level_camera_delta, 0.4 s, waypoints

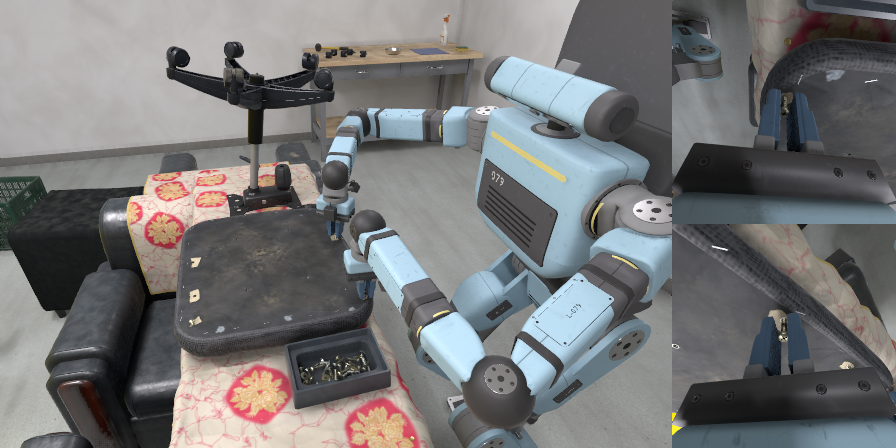R -3 655 1002, 0 100 0, 92 0 -39, 11. L 66 659 753, 0 100 0, -99 0 -17, 11. Camera 753, 0 54 84, 100 0 0

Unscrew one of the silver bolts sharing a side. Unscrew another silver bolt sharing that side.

R500500500500511500510 L500500500500511500510
